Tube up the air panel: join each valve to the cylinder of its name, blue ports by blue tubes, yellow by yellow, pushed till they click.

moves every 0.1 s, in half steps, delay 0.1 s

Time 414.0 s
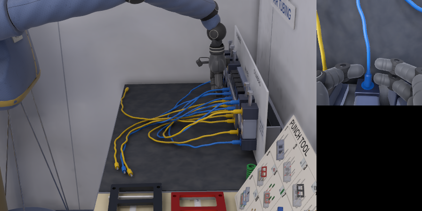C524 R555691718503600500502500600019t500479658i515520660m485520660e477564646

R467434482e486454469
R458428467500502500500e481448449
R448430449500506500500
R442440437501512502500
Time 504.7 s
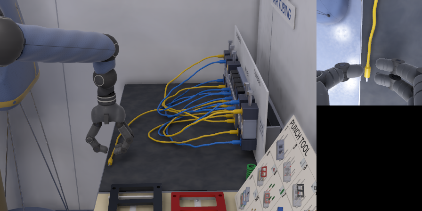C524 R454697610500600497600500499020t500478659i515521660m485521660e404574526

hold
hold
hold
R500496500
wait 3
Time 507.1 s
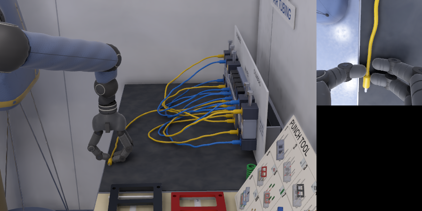C524 R454705611500600497600500499007t500484658i515514659m485512660e407578527

R498498501t500504501i500496501m500501500
R498498501i500496501
R499492503t500505500i500495500
R499484503t500500499i500495500
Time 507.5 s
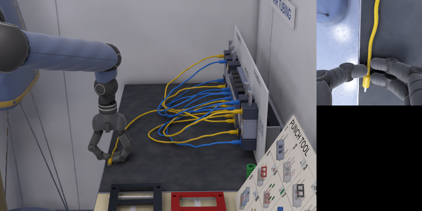C524 R454705611500600497600500499004t500486659i515511660m485513661e407578526

R499474503t500500499i500494499
R496466502i500493499e487484495
R496460502t500503498i500498498m500498499
R499458503t500506497i500498497m500497498
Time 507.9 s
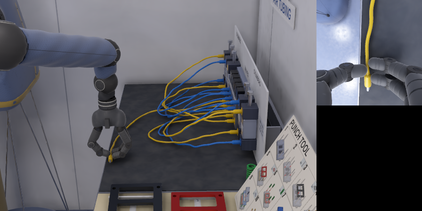C524 R454700611500600497600500499004t500484660i515507661m485514661e405575526

R499472503i500498497m500496498
Rt500506497i500496498
Rt500506497i500496498m500496498
Rt500505497m500497499
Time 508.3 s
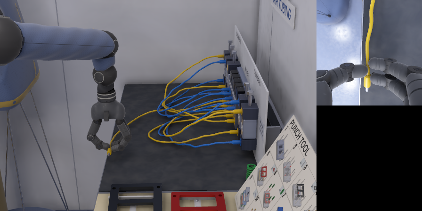C524 R454695611500600497600500499002t500486659i515508660m485513660e404573526

R501496502t500504498i500497498
R511484504m500498499
R523470507
R538458515
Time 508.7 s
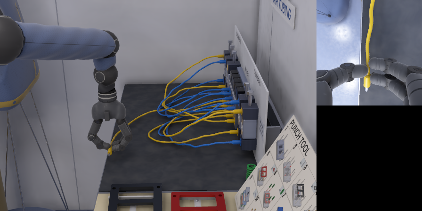C524 R456693611500600497600500499002t500486659i515508661m485512660e405572527

R552448527e531466525
R561442542500492500500e546458538
R565444556500484500500e558462548
R563450565500474500500e559460552
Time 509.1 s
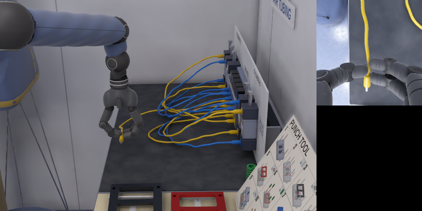C524 R466684616500600497600500502002t500486659i515508660m485513660e412565532

R557454571500468500500e560458558
R551462571499464498500e554442565
R548468570499462498500e551444567
R544472566500464500500i500496498m500497499e544464557
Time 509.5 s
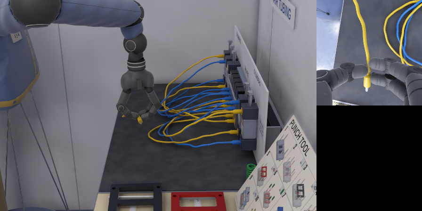C524 R480675630500600496597500524002t500486659i515508660m485513660e426554546

R541476565502464499500t500505497e541480550
R538478564502464499500e538484549
R537480565499464498500t500506496i500495497m500496498e539484550
R537482565499464498500e539490550
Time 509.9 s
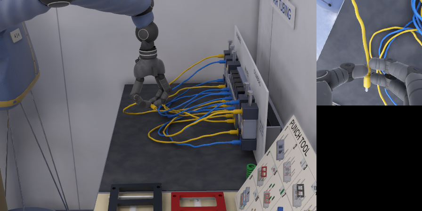C524 R489670644501600497587500550001t500487659i515508660m485513660e436546559

R535482565500464500500e536488549
R534484564500464500500t500505497e534490550
R534486564502464499500e531488552
R535486565502464499500e532492554
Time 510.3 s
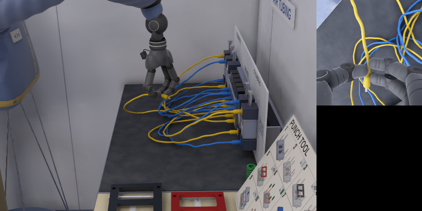C524 R498667658502600497569501572001t500487659i515508660m485512660e445542572

R537486565499464498500e532494556
R536488567499464498500e532494560
R536490569500464500500e530494561
R540490572500464500500e531496563
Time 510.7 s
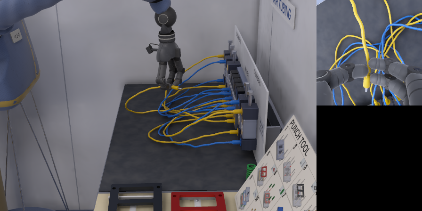C524 R507664674503600498544500590001t500487659i515508660m485512660e453539589

R541490574500464500500e532502564
R544490576500464500500e535514565
R549492581501464497500e535514572
R554492588501470497500e532506584
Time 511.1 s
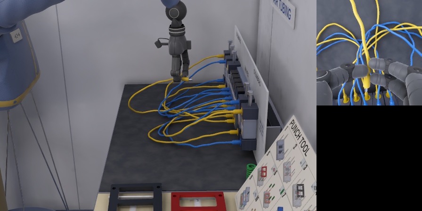C524 R516663688502600499521501598001t500487659i515508660m485512660e459539601

R556494588499476498500
R562496586499486498500
R566498582
R563500565
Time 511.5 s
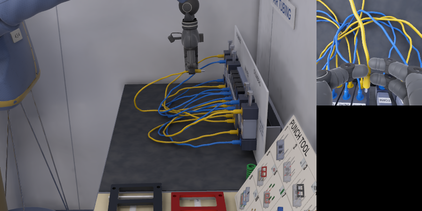C524 R529662706503600499503501600001t500487659i515508660m485512660e466541621

R557502551e518520571
R549502535e513516556
R541502521e510518541
R530502508e508518527
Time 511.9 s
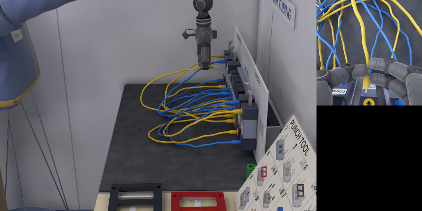C524 R542663718503600500503500600001t500487659i515508660m485512660e470544638

R520502504e507516519
R510500502e505510511
hold
hold
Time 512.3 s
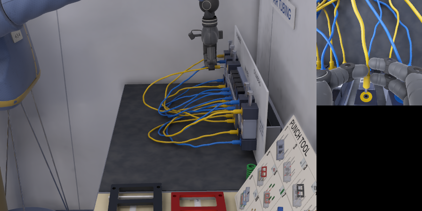C524 R548664719503600500503500600001t500487659i515508660m485512660e471546642

hold
hold
R503496503501496502500
R510494502501492502500
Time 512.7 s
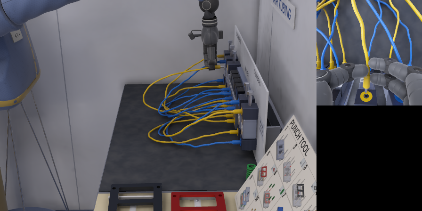C524 R548664719503600500502500600001t500487659i515508660m485512660e471546642

R512496501501494502500
R507498501
R504500500
R505502502
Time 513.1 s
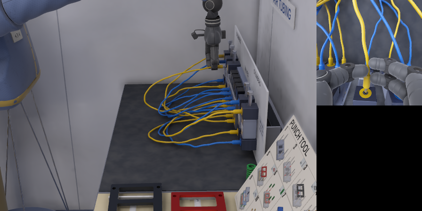C524 R550664719502600501499499600001t500487659i515508660m485512660e471547643

R503502503
R503502503
R503498503
R503494503
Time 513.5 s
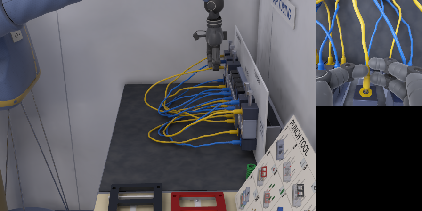C524 R552665719502600501499499600001t500487659i515508660m485512660e472548644

hold
hold
hold
R504496500t500509495i500493496m500494497
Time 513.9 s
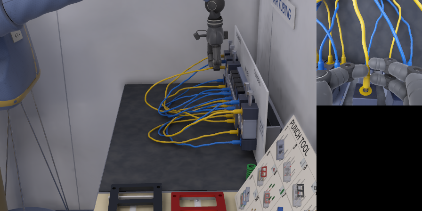C524 R552665719502600501499499600001t500487659i515508660m485512660e472548645

R510496498t500513492i500489494m500490495
R513496499
R513496499t500512492m500490495
R513496499m500490495
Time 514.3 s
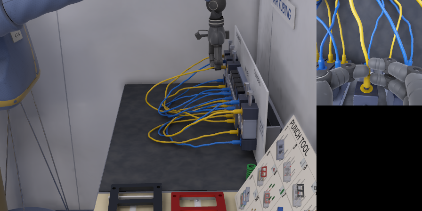C524 R554664719502600501499499600000t500489658i515507660m485512660e472548646

R517496499t500512492i500489494
R519498498
R522498499
R519498498
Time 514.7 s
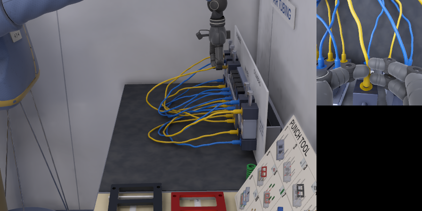C524 R555664719502600501498499600000t500489658i515507660m485512660e472549647

R515496500m500490495
hold
hold
R509496500
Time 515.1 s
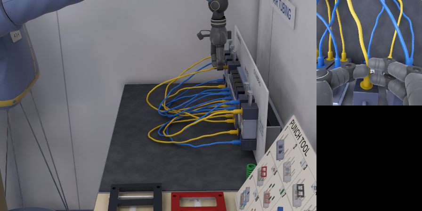C524 R556664718503600501499499600000t500488658i515507660m485512659e473549647

R504496500
R498496501
R495496503
R495496503
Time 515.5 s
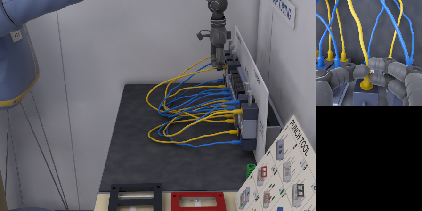C524 R555665719503600501499499600000t500488658i515507660m485511659e472549646

Rm500490495
hold
Rt500510494i500492495m500493496
Rt500506496i500494497m500495498
Ri500495497m500496498
Rt500504497i500497498m500497499
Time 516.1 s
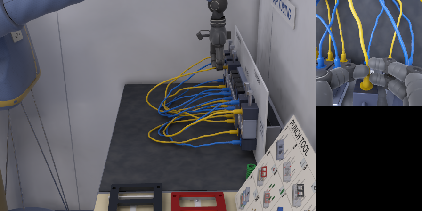C524 R555664719502600501499499600000t500488659i515507660m485511660e472549646

R498498501t500495500i500507500m500505500
R501496502t500486501i500518500m500514500
Rt500484500i500520500m500516501
R492488502t500487500i500516500
R483474501i500508500m500506500
